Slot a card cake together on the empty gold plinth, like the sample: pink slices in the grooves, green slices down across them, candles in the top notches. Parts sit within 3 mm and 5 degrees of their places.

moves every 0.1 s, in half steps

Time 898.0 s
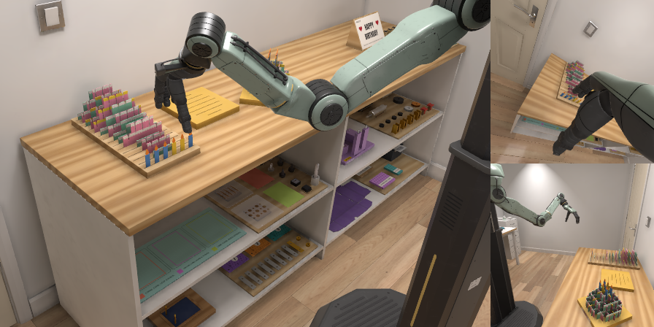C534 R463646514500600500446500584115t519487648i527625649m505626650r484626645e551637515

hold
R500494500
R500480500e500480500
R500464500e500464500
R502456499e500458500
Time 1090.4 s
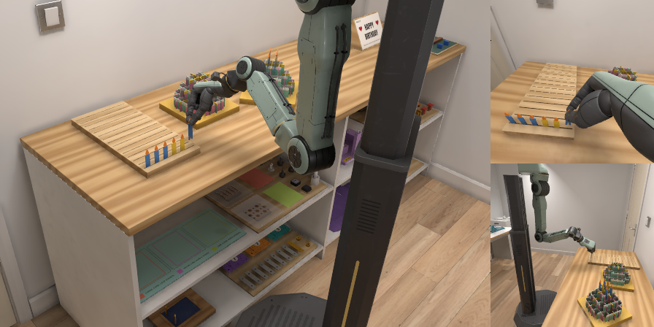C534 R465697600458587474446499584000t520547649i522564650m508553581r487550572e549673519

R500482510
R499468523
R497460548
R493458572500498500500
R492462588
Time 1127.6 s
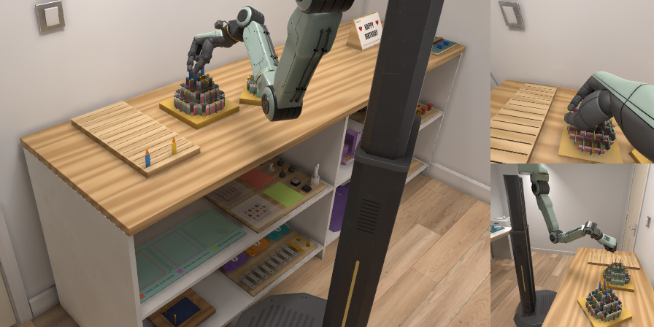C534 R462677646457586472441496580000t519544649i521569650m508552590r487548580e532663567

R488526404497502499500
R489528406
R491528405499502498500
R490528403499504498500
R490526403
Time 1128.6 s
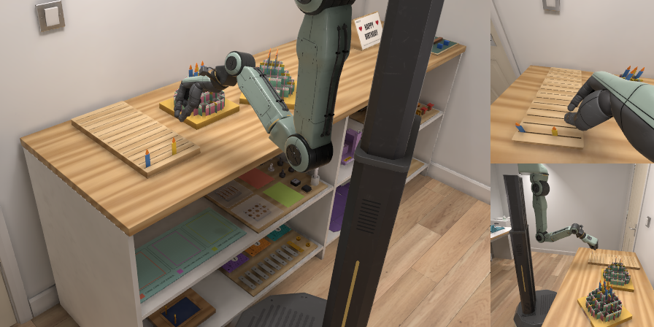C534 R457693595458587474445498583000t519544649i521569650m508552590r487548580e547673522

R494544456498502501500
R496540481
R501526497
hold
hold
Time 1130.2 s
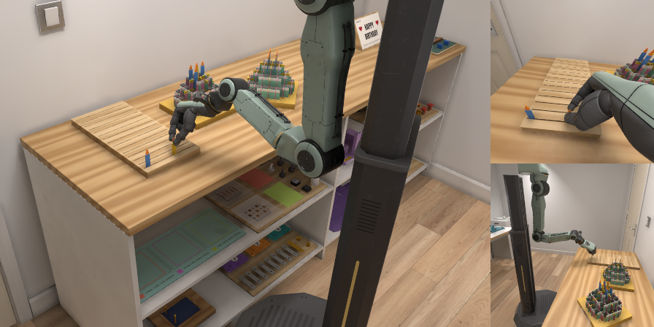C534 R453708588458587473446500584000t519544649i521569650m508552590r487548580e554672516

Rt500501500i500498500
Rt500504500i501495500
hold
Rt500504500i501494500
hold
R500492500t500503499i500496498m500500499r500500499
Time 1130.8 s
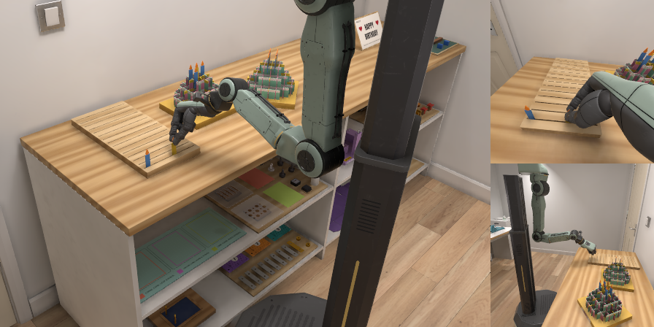C534 R453708588458587473446499584000t520547649i522565651m508552590r487548580e553672516

R500482500t500505498i500495498m500499496r500500496
R500472500t501507498i501494498
R500464500m500500496r500500496
R500460500i501493498m500500496r500500497
R500460500m500500496r500500497
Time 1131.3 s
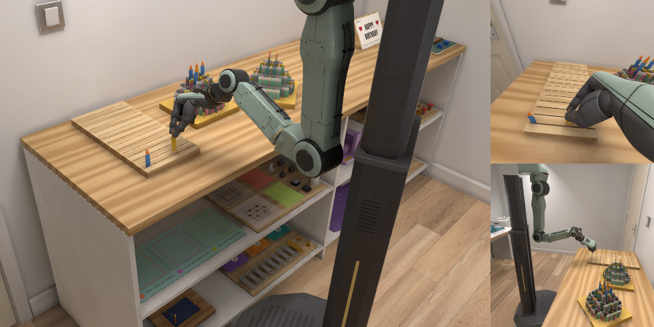C534 R453700588458587473446499584000t520548649i522564651m508552585r487549575e553672517

R500476500
R500492500m500501497r500501498
hold
hold
R501484509500498500500
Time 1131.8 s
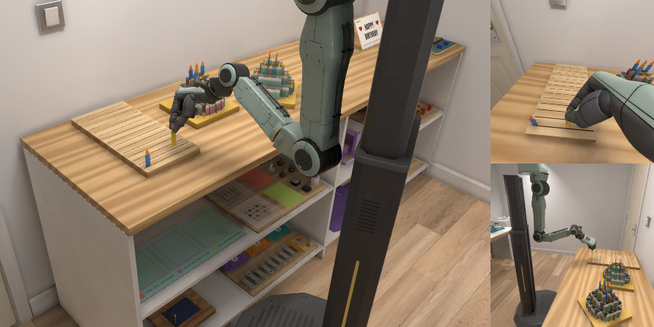C534 R453697588458587473446500584000t520548649i522564651m508553580r487549572e552672517

R504466524
R508456548
R513454569500498500500
R516456584501498502500
R517462592501498502500
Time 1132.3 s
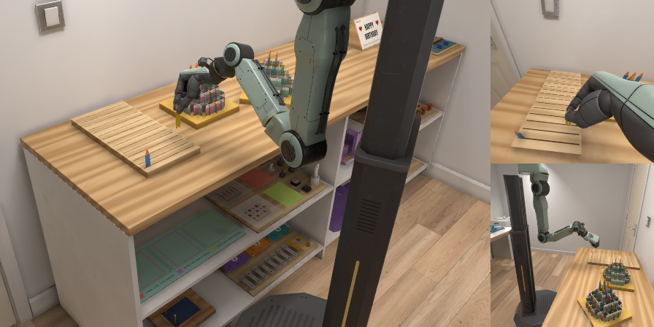C534 R456686602457586473444499583000t520547649i522564651m508553580r487550572e543673528

R518462594500498500500
R518462594500498500500
R517464592
R518462594503498501500
R518462594
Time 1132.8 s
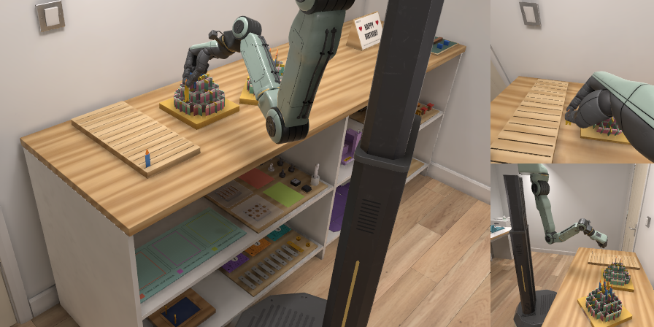C534 R460675628457586472442498582000t520548649i522564651m508553580r487550572e534669551

R518462594502498499500
R519464591
R519464591501498502500
R518464594
R518466594
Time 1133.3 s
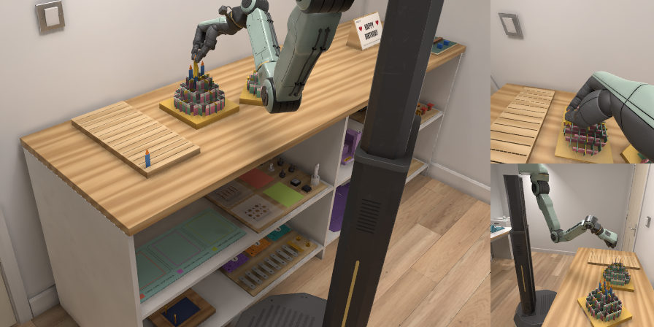C534 R465665655457586471440497580000t520548649i522564651m508553580r487550572e531659576

R518482594503498501500
R516504588
R511536555
R502560518
R499558498
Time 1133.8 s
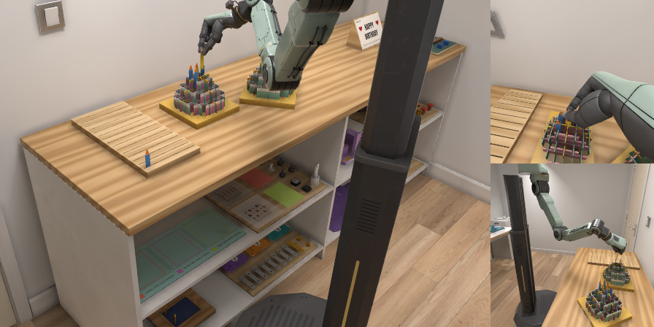C534 R469670673458586471439497579000t520548649i522564651m508553580r487550572e532650588

R499540496
R501522497
hold
hold
hold
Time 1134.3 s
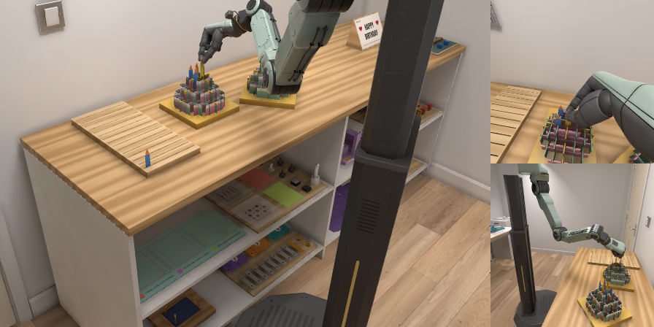C534 R469676672457586472440496580000t520548649i522564651m508553580r487550572e532652586

hold
hold
R500502500
R500506500500498500500
R500514500
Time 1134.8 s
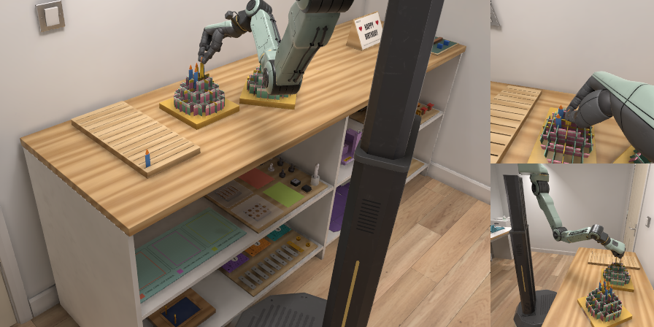C534 R469676672458586472439496579000t520548649i522564651m508553580r487550572e532652586

R500520500
R500524500
R500524500
R500522500
R500518500
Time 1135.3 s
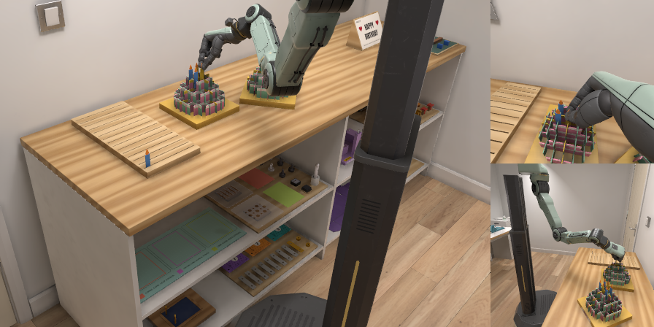C534 R469682672458586471439496579000t520548649i522564651m508553580r487550572e532653585

R500510500
hold
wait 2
Rt500503499i500497499
Rt501500500i500499500
Rt500499500i500501500
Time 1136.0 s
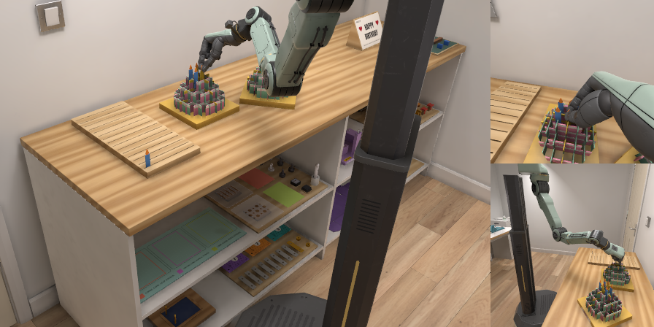C534 R469684672458586472439496579000t519547649i522565651m508553580r487550572e532653585

Rt500499500
Rt500499500i500501500
Rt500499500i500502500
Rt500496500i499504500
Rt500497500
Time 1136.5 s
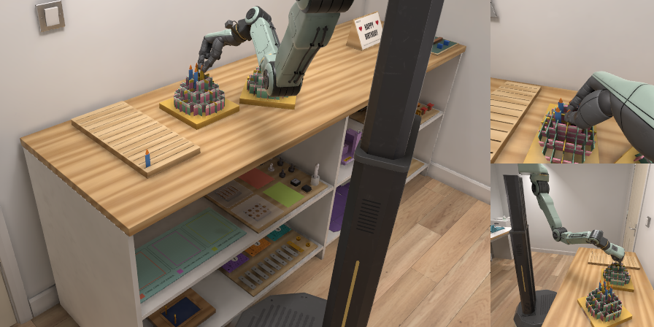C534 R469684672458586472439496579000t519545649i522567651m508553580r487550572e532653585

Rt500498500m500500503r500499504
Rr500499506
Rr500499506
Rm500500503r500500504
hold
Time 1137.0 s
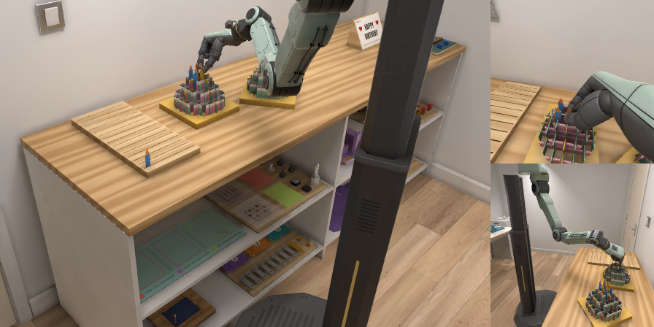C534 R469684672458586472439496579000t519543649i521570651m508553584r487548579e532653585

Rm500500503
Rm500500503r500500501
R500488500m500500504
R500468500
R495454486
R487454460
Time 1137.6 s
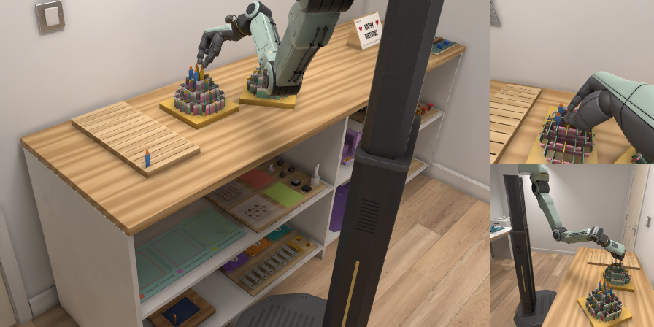C534 R468678672458586472439496579000t519543649i521570651m508553589r487548580e532653585

R478470433500502500500
R472494413497502499500
R470512402497502499500
R469518400
R470522402
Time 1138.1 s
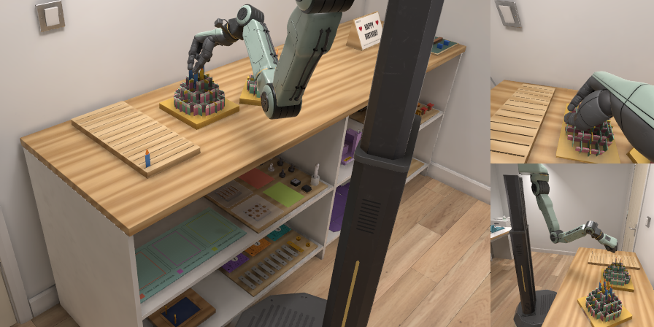C534 R461676648458586473441497581000t519543649i521570651m508553589r487548580e532663567

R471522404497502499500
R471522404
R468520403
R468520403500500500500
R471520404500502500500
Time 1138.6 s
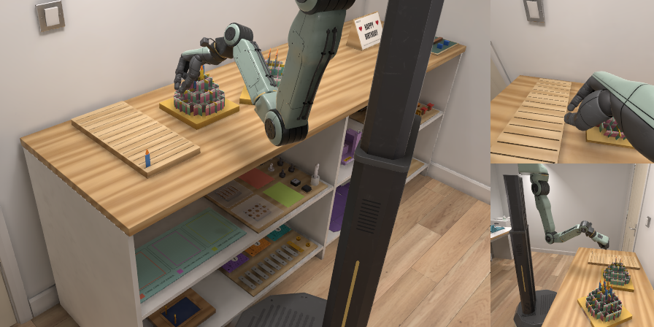C534 R453682621458586473442497582000t519543649i521570651m508553589r487548580e535670545

R471522404497502499500
R470522402497502499500
R470520402
R471520404
R471522404498502501500
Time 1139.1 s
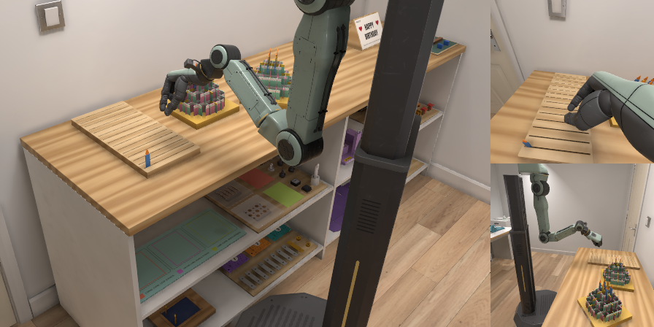C534 R445688594458587473444498583000t519543649i521570651m508553589r487548580e543673528

R469524405
R473530414499502498500
R478540428
R485542452498500501500
R494538480
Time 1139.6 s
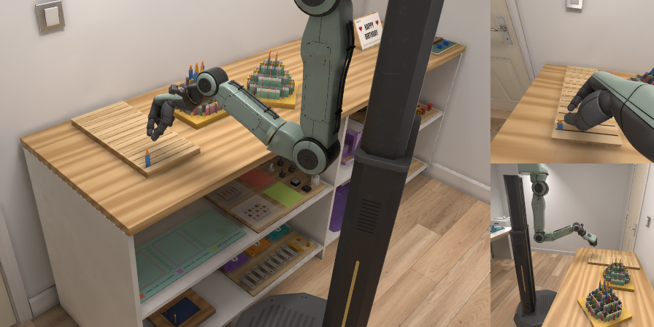C534 R439697573458587474445499584000t519543649i521570651m508553589r487548580e553672521

R499526496
hold
hold
hold
hold
R495510496
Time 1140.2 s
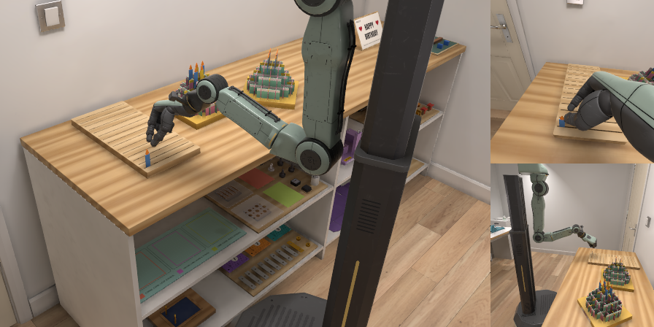C534 R439700572458587473445499584000t519543649i521570651m508553589r487548580e554672520

R492522491
R489530488
R489530488
R490524490
R494516495
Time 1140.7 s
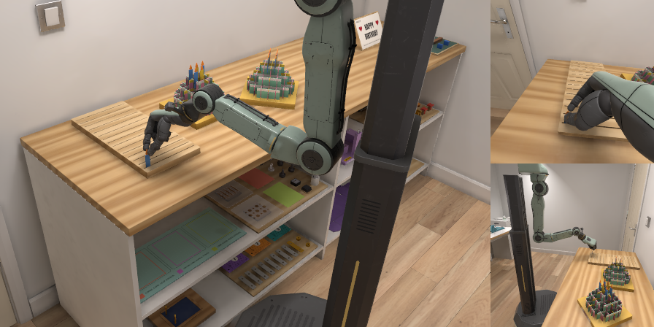C534 R436707570458587473445499584000t519543649i521570651m508553589r487548580e554672520

R496508498
R499502498
hold
Rt500503500i501496500
Rt500506500i501493500
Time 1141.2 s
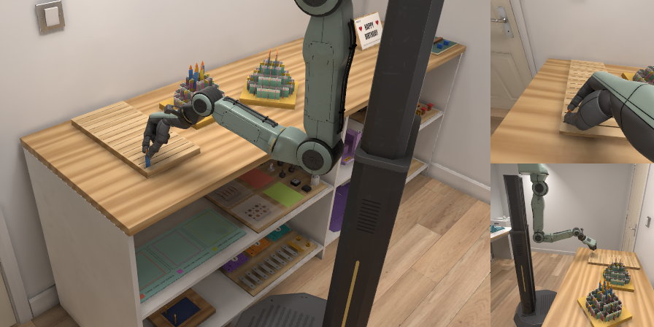C534 R435708569458587473445499584000t519544649i522568651m508553589r487548580e554672520

Ri501493500
Rt500506500
Rt501504498i501494498m500500499r500500499
Rt501505498i501494498m500500496r500500496
R500500500
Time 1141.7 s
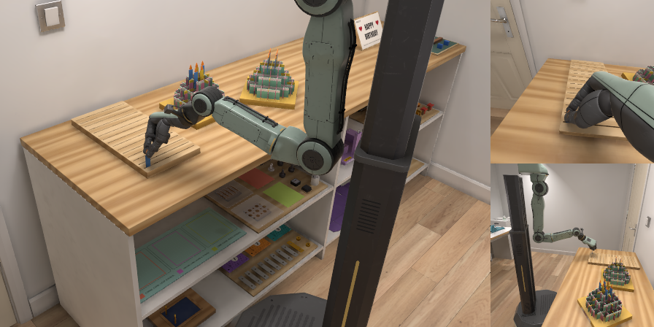C534 R435708569458587473445499584000t520545649i523561650m508553587r487549577e554672520

R500492500i500498499m500500496r500500496
R500482500m500500496r500500497
R498470501
R500462500499500498500m500500496r500501497
R500460500
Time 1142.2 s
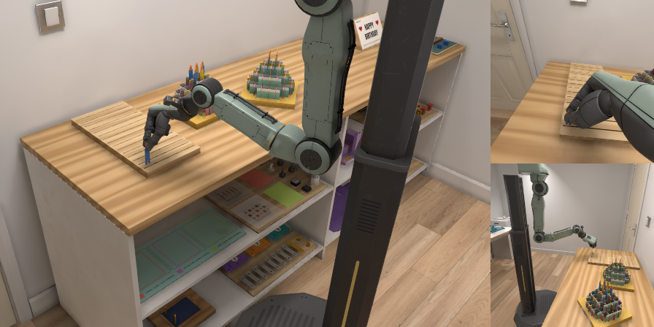C534 R435701569458587473445499584000t519545649i523561650m508553581r487549573e553672521

R500464500
R500476500
hold
hold
hold
R503482512
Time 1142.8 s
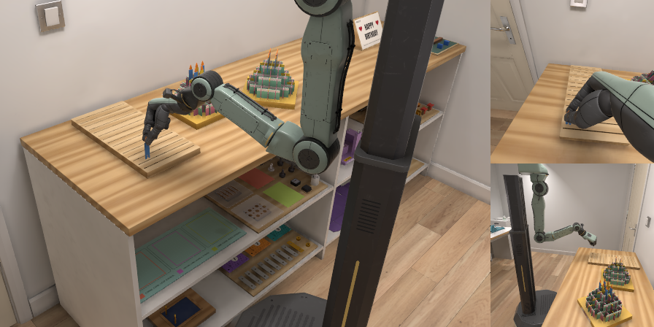C534 R435697569458587473445500584000t519545649i523561650m508553580r487550572e552672522

R508464526
R518458551
R525460572500498500500
R531464588
R532468594500498500500
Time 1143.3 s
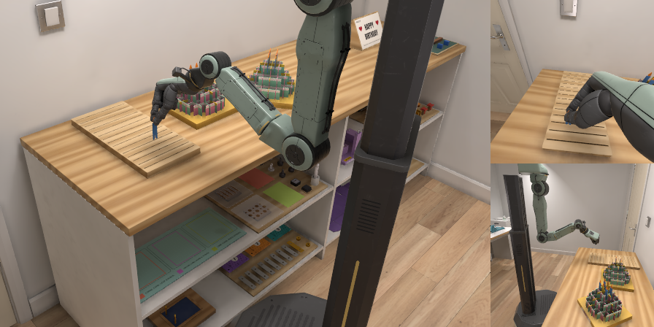C534 R441687585458586473445500583000t520545649i523561650m508553580r487550572e545673526

R534470596499498498500
R534470596499498498500
R534472596500498500500
R534470596500498500500
R534470596
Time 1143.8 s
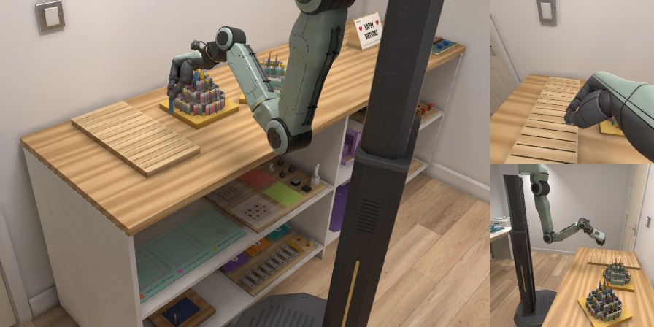C534 R450678612458586470442500582000t520545649i523561650m508553580r487550572e535671541

R535470597
R534470596499498498500
R534470596
R534470596
R534470596500498500500
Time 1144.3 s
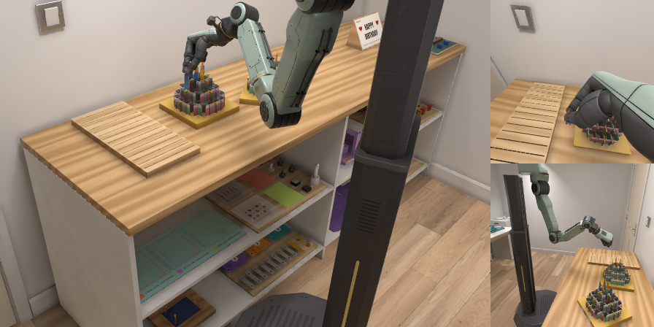C534 R459670639459586469441501581000t520545649i523561650m508553580r487550572e531664564

R534470596
R534470596
R534470596502500499500
R534474596502498499500
R535488595
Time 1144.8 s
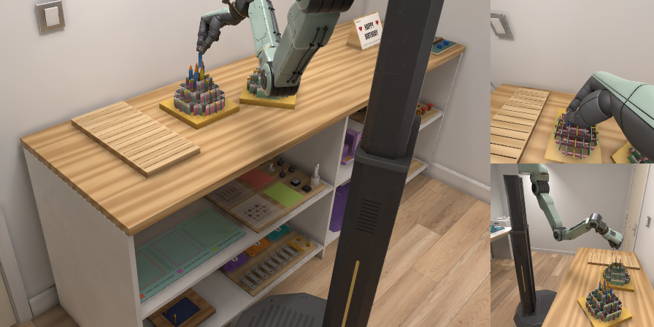C534 R468662665460586467439502579000t520545649i523561650m508553580r487550572e531651587

R534506588500500500500
R520540554
R505566518
R497564499
R498544497
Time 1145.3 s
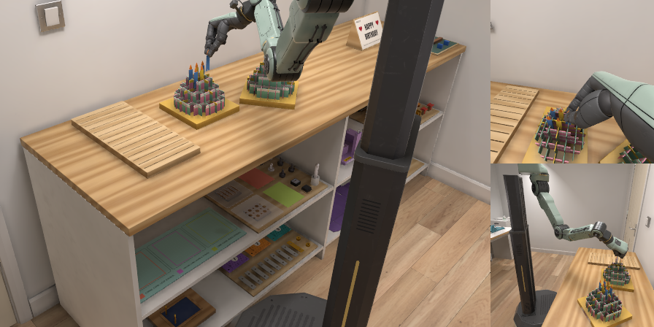C534 R473673678460585467439502579000t520545649i523561650m508553580r487550572e533646594

R499522498
hold
R500500500
hold
hold
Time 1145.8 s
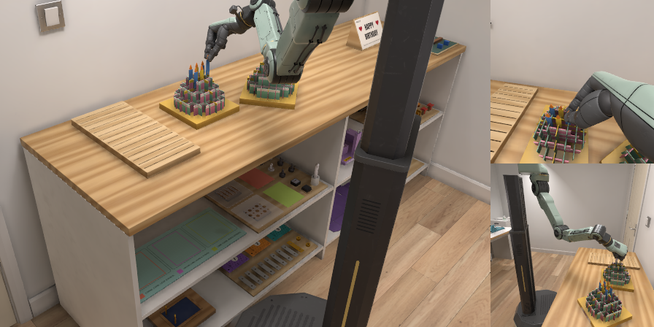C534 R473676678460586467439502579000t520545649i523561650m508553580r487550572e533647593

hold
R500502500
R500508500
R500514500
R499520498
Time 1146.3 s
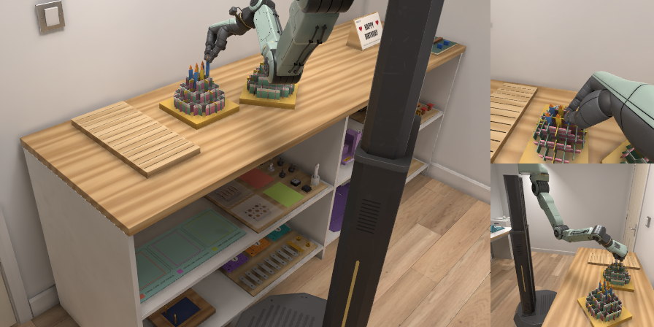C534 R473677678460586467439502579000t520545649i523561650m508553580r487550572e533647592

R499524498
R500524500
R500520500
R502518499
R500510500
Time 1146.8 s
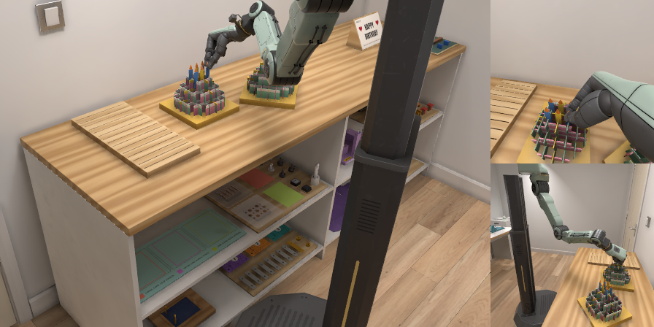C534 R473683678460586467439502579000t520545649i523561650m508553580r487550572e533648592

R500502500
hold
hold
R500500500t501506498i500499500
Rt500502499i500500501
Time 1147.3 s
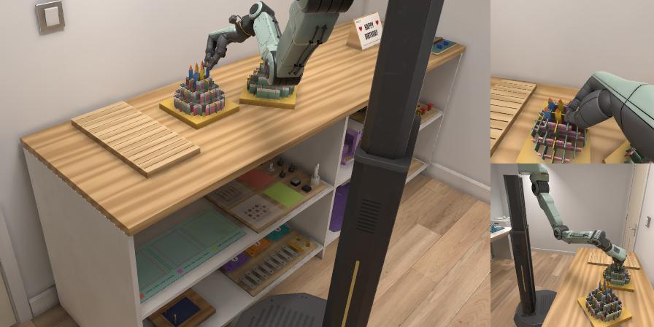C534 R473684678460586467439502579000t520545649i523561650m508553580r487550572e533648591

Rt500499500
Ri500501500
Rt500499500
Rt500499500
Rt500498500i499505502
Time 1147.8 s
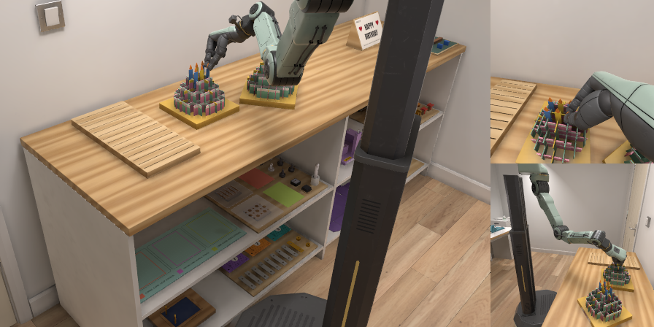C534 R473684678460586467439502579000t519542650i523560650m508553580r487550572e533648591

Rt501495499i498514502m500500503r500499502
Rt500496499i498514501m500500506r500499505
Rt500499499i499506499m500500507r500499506
Rt500502500i500499499m500500503r500500505
Rt500504500m500500503r500500503
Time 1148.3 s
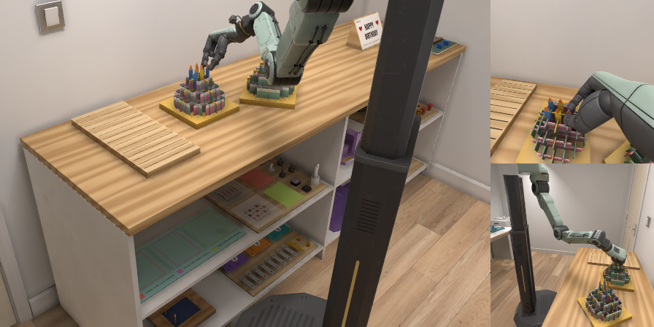C534 R473684678460586467439502579004t519539649i521571650m508553587r487548578e533648591

Rt500504500
Ri500499500r500500501
Rm500500502
hold
R500496500
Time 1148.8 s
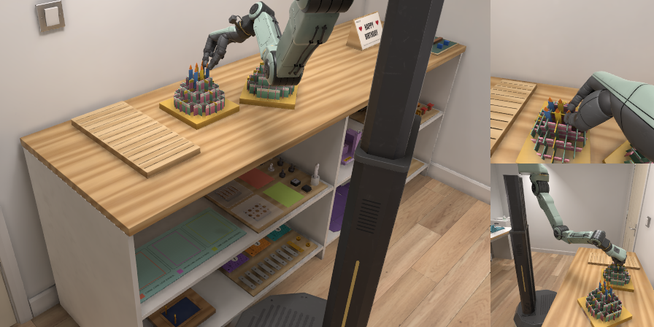C534 R473684678460586467439502579000t520543649i521570650m508552590r487548579e533648591

R500482500
R502466499t500498500i500502500
R509450499502500499500t500495500i499505500
R522440497505502497500t500492500i499509500
R547450495508504494500t500490500i499511500
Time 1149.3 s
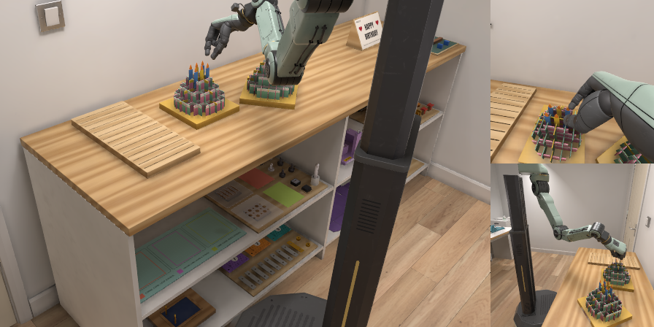C534 R477672678461587471440500580008t520537649i521576650m508552590r487548579e534647592

R569468492512506492500t500491500i499509500
R572478492512508492500
R562486494512506492500
R543494495507504493500
R528498498504502495500t500499500
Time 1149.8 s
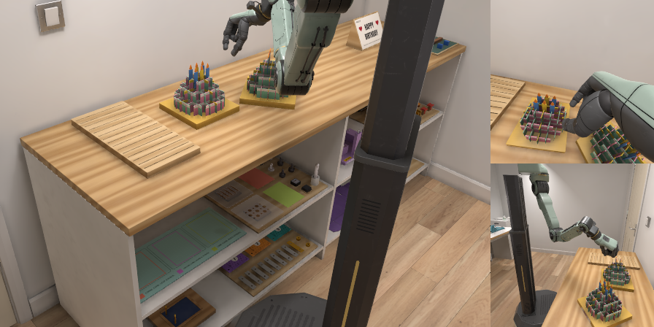C534 R493667677466592482445496584019t519530649i520583650m508552590r487548579e539652586

R513498501
R504500499
R502500499500500500500
hold
hold
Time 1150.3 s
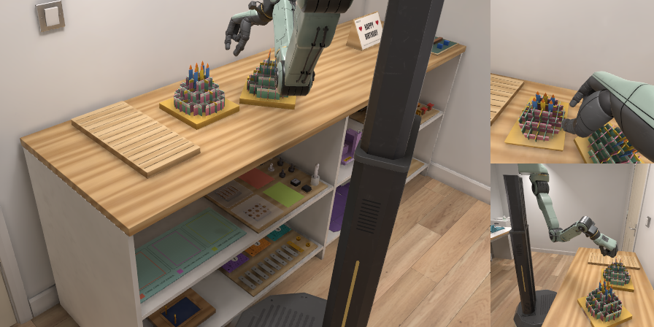C534 R494667677466592483445496584019t519529649i520583650m508552590r487548579e540653586

hold
hold
hold
hold
hold
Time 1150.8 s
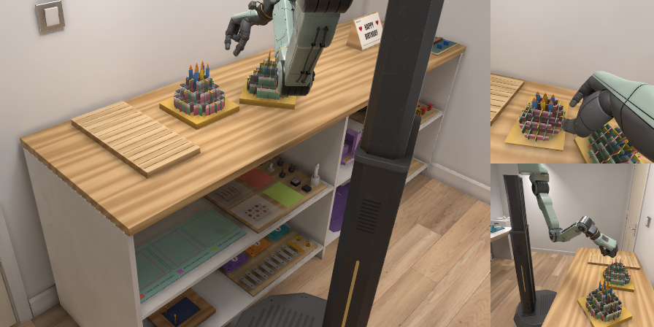C534 R494667677466592482445496584019t519529649i520583650m508552590r487548579e540653586

done
